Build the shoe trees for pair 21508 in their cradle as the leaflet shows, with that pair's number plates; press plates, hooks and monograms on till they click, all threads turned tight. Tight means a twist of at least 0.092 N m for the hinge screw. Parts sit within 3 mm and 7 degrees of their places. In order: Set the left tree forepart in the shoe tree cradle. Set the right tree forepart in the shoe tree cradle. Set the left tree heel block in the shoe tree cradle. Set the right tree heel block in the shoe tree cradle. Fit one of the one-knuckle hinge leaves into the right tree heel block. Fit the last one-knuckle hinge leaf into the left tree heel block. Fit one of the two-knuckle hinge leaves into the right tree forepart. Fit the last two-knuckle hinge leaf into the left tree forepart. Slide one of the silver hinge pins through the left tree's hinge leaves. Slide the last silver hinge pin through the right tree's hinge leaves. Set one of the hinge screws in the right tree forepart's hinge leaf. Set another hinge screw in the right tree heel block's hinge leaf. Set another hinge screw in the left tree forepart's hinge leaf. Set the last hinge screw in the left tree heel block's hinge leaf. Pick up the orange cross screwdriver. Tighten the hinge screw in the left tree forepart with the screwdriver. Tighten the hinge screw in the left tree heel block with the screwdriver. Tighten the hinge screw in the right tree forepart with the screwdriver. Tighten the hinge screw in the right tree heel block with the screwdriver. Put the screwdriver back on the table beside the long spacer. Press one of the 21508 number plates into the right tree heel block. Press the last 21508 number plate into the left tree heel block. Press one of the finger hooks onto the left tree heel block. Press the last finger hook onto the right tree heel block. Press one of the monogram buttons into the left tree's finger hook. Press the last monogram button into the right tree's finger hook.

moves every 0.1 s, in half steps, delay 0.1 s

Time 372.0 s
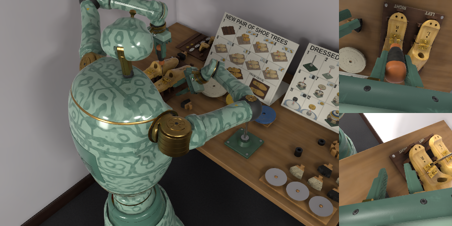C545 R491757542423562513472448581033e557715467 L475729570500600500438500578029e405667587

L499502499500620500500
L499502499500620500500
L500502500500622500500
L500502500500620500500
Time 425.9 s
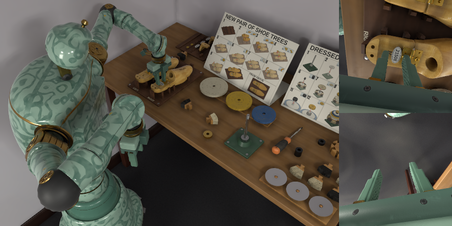C545 R462719419500600500519500598053e430663354 L472765567499600500572501570027e416697610

L500494497499500499500
hold
hold
hold
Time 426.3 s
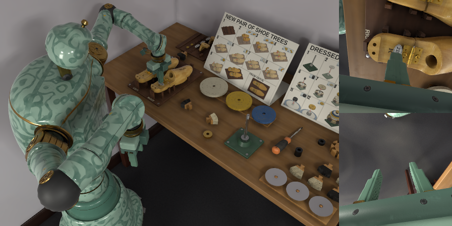C545 R462719419500600500519500598053e430663354 L472764567500600499572501570000e416696610

hold
L500502500
L499506501
L497510503
L498510504
L498510504
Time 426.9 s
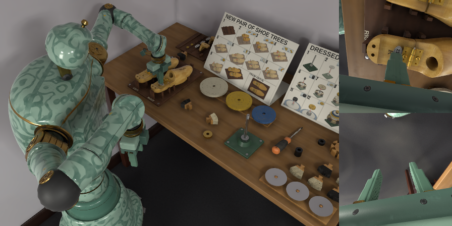C545 R462719419500600500519500598053e430663354 L472766567500600499572501570000e416696610

L499510501
L499510499
L500512500
L500514500501500501500
